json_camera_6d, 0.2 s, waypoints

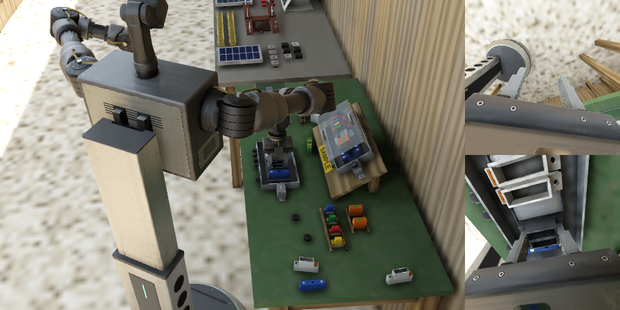R 178 42 1928, 6 84 54, 100 -7 0, 49. L -364 -204 1979, 5 76 65, 57 -56 61, 59. Base. Camera 1329, -5 -76 -65
{"right": {"position": [0.178, 0.042, 1.928], "rotation": [-0.035, -0.535, 0.844, 0.998, -0.070, -0.003], "gripper": 0.049}, "left": {"position": [-0.364, -0.204, 1.979], "rotation": [-0.821, -0.334, 0.463, 0.569, -0.556, 0.606], "gripper": 0.059}, "base": [0.000, 0.000, 0.000]}

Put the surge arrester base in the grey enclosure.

{"right": {"position": [0.178, 0.040, 1.927], "rotation": [-0.034, -0.538, 0.842, 0.997, -0.075, -0.008], "gripper": 0.060}, "left": {"position": [-0.365, -0.203, 1.979], "rotation": [-0.821, -0.335, 0.463, 0.569, -0.556, 0.606], "gripper": 0.059}, "base": [0.000, 0.000, 0.000]}
